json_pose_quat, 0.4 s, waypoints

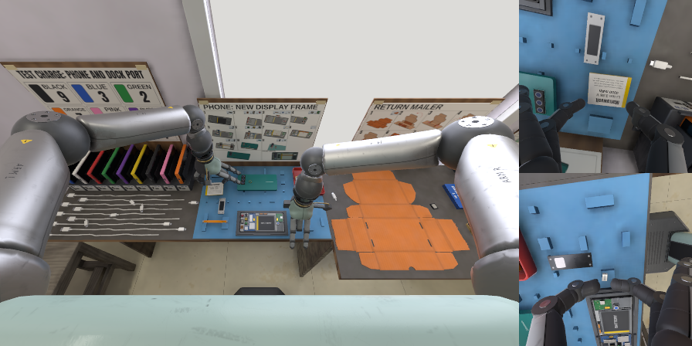R 423 -136 26, 0 0 -100, -100 3 0, 13, tips 0 -16 129, 23 101 131, 0 14 131, -23 103 129. L 573 185 50, -1 -1 -100, -10 99 -1, 61, tips 0 40 145, 23 -103 129, 0 -38 147, -23 -103 129. Base. Head 0 54. Camera 129 0 722, 59 0 -81, 0 -100 0
{"right": {"position": [0.423, -0.136, 0.026], "rotation": [0.001, 0.697, -0.717, 0.001], "gripper": 0.013, "thumb": [0.000, -0.016, 0.129], "index": [0.023, 0.101, 0.131], "middle": [0.000, 0.014, 0.131], "ring": [-0.023, 0.103, 0.129]}, "left": {"position": [0.573, 0.185, 0.050], "rotation": [0.004, 0.052, -0.999, 0.004], "gripper": 0.061, "thumb": [0.000, 0.040, 0.145], "index": [0.023, -0.103, 0.129], "middle": [0.000, -0.038, 0.147], "ring": [-0.023, -0.103, 0.129]}, "base": [0.000, 0.000, 0.000], "head": [-0.001, 0.941]}

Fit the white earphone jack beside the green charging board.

{"right": {"position": [0.424, -0.134, 0.008], "rotation": [-0.003, 0.659, -0.752, 0.001], "thumb": [0.000, -0.017, 0.129], "index": [0.023, 0.103, 0.129]}, "left": {"rotation": [0.004, 0.052, -0.999, 0.005], "index": [0.023, -0.103, 0.128], "middle": [0.000, -0.039, 0.146], "ring": [-0.023, -0.102, 0.129]}, "head": [0.002, 0.941]}
